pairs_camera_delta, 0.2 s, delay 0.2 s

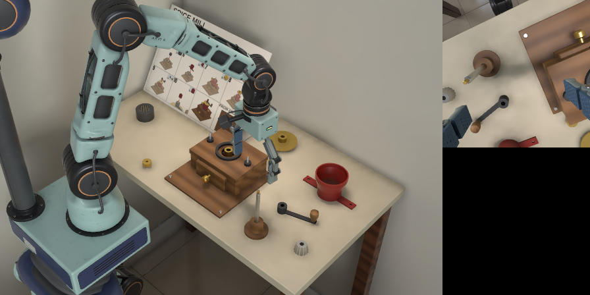R 84 44 1580, 1 75 66, -61 -52 60, 124. Base. Camera 1240, 0 -75 -66

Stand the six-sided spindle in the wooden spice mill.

position x=+6 y=+2 z=-70 rotation rx=-0.4 ry=+8.3 rz=+8.3 grip=-46
